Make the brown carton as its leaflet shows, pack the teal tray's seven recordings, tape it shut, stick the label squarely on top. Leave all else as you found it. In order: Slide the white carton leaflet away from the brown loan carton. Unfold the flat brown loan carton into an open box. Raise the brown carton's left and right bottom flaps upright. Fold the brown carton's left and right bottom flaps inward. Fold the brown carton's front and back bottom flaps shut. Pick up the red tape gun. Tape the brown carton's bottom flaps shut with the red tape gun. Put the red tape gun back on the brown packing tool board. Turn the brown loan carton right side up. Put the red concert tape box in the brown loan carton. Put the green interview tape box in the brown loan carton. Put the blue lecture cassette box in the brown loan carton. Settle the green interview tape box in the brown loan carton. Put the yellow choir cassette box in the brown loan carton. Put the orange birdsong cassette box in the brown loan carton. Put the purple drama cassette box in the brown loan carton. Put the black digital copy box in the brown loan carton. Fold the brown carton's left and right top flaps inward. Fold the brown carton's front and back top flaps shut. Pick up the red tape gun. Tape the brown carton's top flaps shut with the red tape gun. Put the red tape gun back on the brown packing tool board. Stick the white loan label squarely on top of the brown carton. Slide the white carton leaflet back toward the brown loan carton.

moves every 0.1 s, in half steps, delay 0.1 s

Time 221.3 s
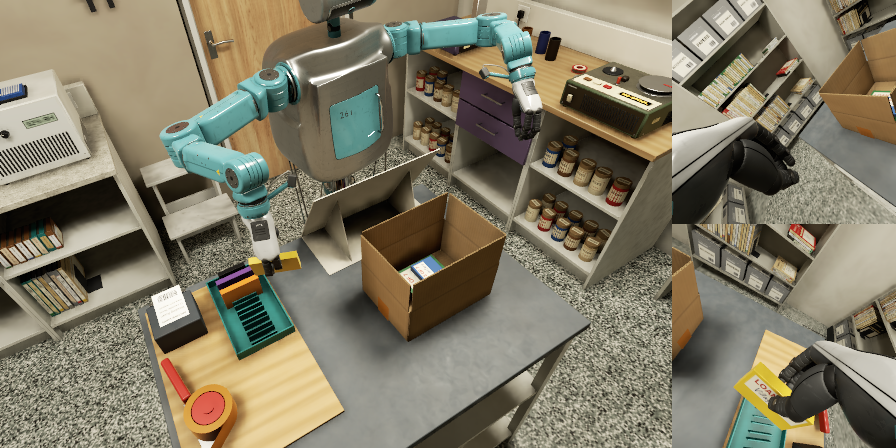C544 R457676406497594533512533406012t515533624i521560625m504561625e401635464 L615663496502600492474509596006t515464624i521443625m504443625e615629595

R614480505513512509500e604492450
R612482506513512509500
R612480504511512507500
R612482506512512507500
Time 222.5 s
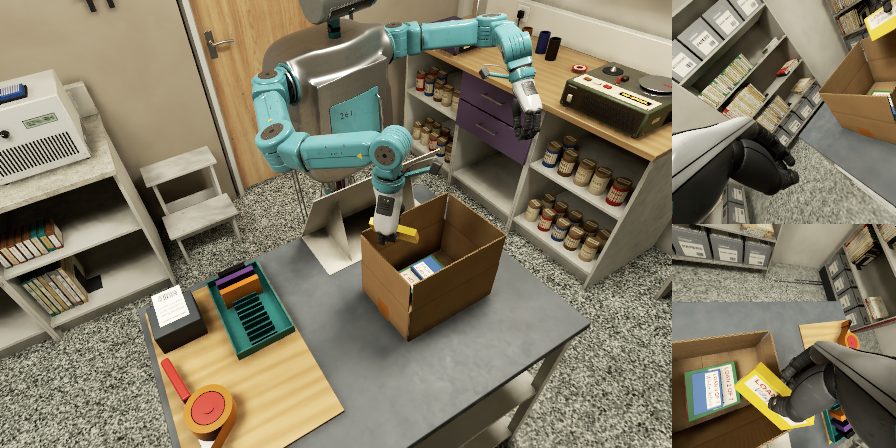C544 R525670420522585547460552425012t515533624i521560625m504561625e461632451 L615663496502600492474509596006t515464624i521443625m504443625e615629595

R591510558501560489500
R588516557501558489500
R577538548502552491500
R562564538503542495500
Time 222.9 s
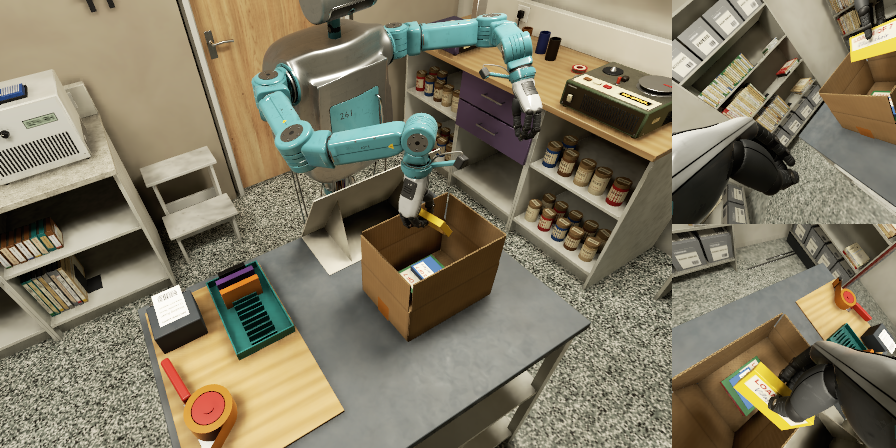C544 R544673431545583533437556446012t515533624i521560625m504561625e471635453 L615663496502600492474509596006t515464624i521443625m504443625e615630595

R537590518506524498500
R516606504507508502500
R501614498e505546509
R499612498
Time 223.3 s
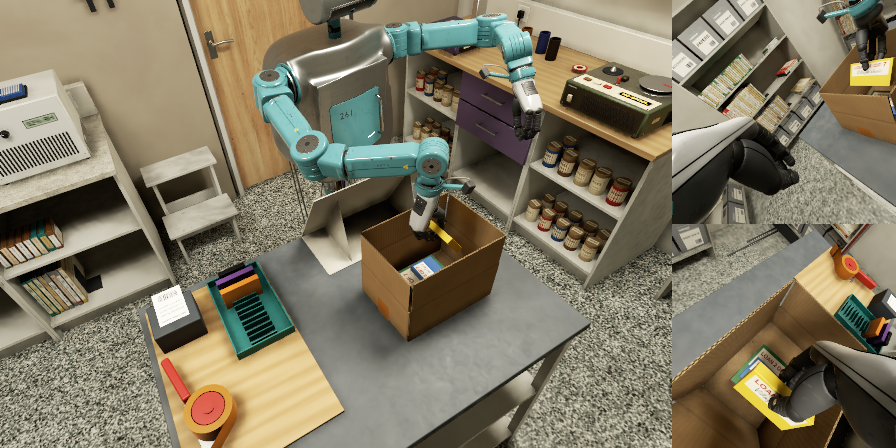C544 R551692434550582529429557459012t515533624i521560625m504561625e478644457 L615663496502600492474509596006t515464624i521443625m504443625e615630595

R498606499
R500598500
R500576500
R500552500t501512496i500492497m501495498
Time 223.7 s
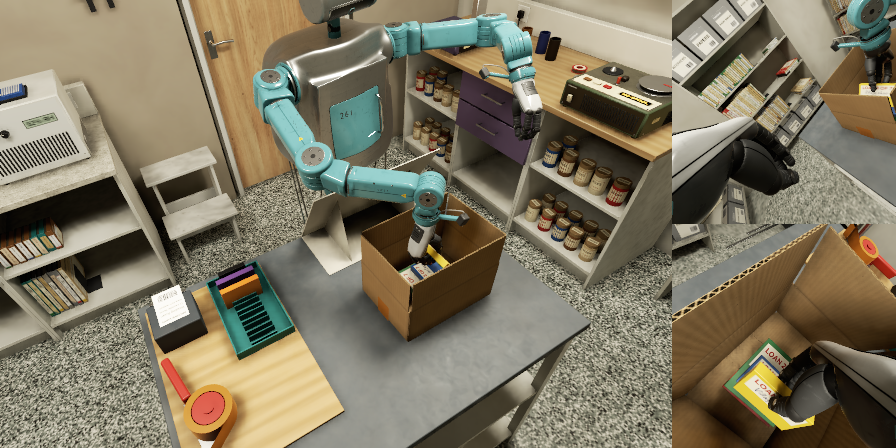C544 R551714434549582529429557459012t515533624i521560625m504561625e478654459 L615663496502600492474509596006t515464624i521443625m504443625e615629595

R495530497t500504499i500497499m500498499
R492516494t500499500i500501500m500501500
R488508493t500499500i500501500m500502500
R485510492m500501500
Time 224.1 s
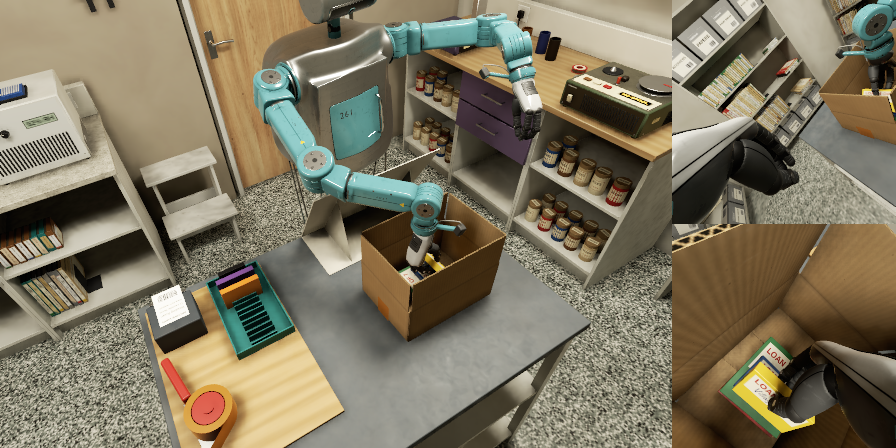C544 R550719434550582529430557458015t515532624i521561626m504562626e478657461 L615663496502600491474509596006t515464624i521443625m504443625e615629595

R484512490i500501500
R485514492t500498500i500502500m500502500
R487518491t500491500i500508500m500508500
R488520493t500496500i500503500m500503500
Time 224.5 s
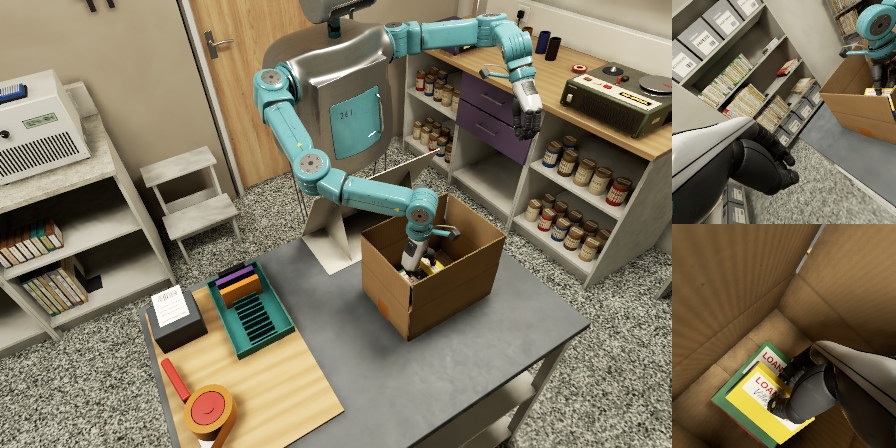C544 R547722432550582529430557458019t515530624i521564626m504564626e476659460 L615663496502600491474509596006t515464624i521443625m504443625e615629595

R490522495t500494500i500506500m500506500
R493520496t500499500i500501500m500501500
R492510494t500496500i500503500m500504500
R489500493
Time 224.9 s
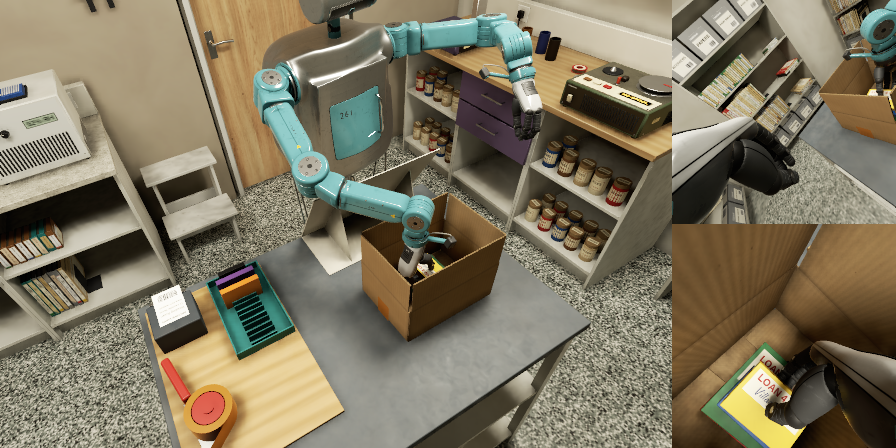C544 R545726431550582529429557458031t515524624i521570626m504570626e475660460 L615663496502600492474509596006t515464624i521443625m504443625e615629595

hold
R496500499
hold
R500500500
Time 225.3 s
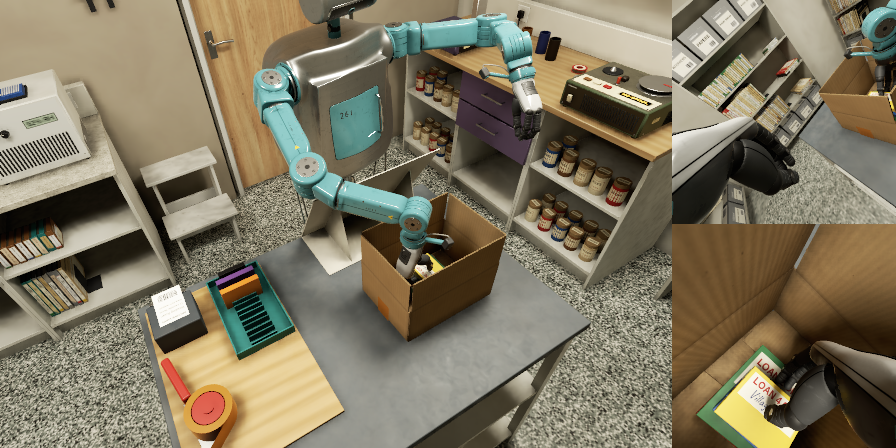C544 R543726430550582529430557458035t515522624i521571626m504572626e473661460 L615663496502600491474509596006t515464624i521443625m504443625e615629595

hold
R502474499
R502432501e491466484
R505396503e489450478
R503386503e494448481
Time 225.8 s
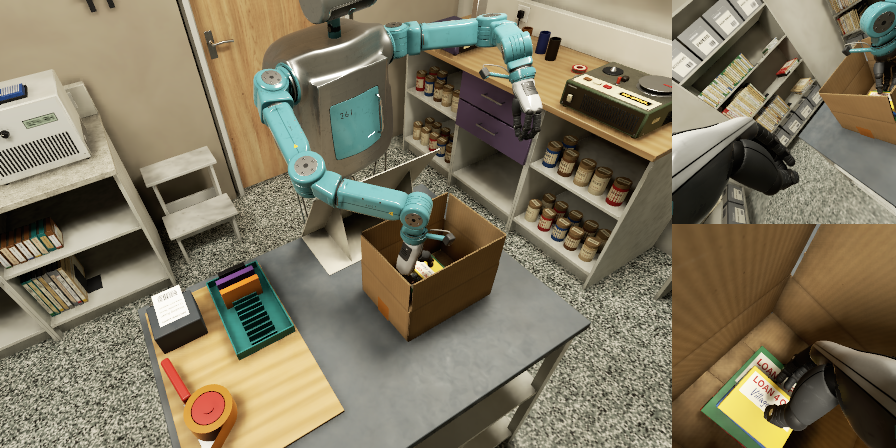C544 R544720430550582529429557458035t515522624i521571626m504572626e472658458 L615663496502600492474509596006t515464624i521443625m504443625e615629595

R498388501e493450485
R488388495
R473392487t501502500i500498500m500499500
R456400480499496502500t501507499i500495499m500497499
